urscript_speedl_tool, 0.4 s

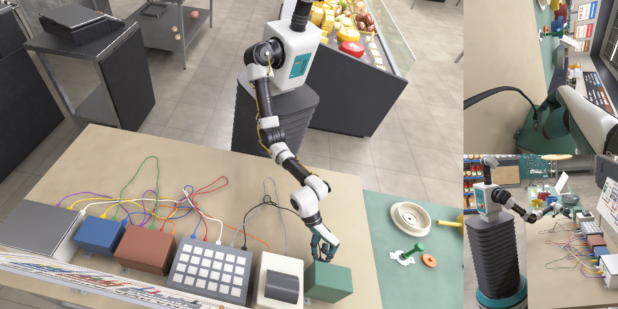R 362 858 287, -14 71 -69, 98 0 -20, 6, tips 15 33 124, 15 63 126, 7 45 62, -10 43 56, -22 42 51. Base. Camera 910, 5 75 66, 100 -7 0

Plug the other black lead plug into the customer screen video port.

speedl(in_tool([-0.010, 0.001, 0.008, 0.00, 0.00, 0.00]), a=5)
rq_move(255)
set_thumb([0.000, 0.000, 0.000])
set_index([0.000, 0.000, 0.000])
set_middle([0.000, 0.000, 0.000])
set_ring([0.000, 0.000, 0.000])
set_little([0.000, 0.000, 0.000])
set_base([0.000, 0.000, 0.000])
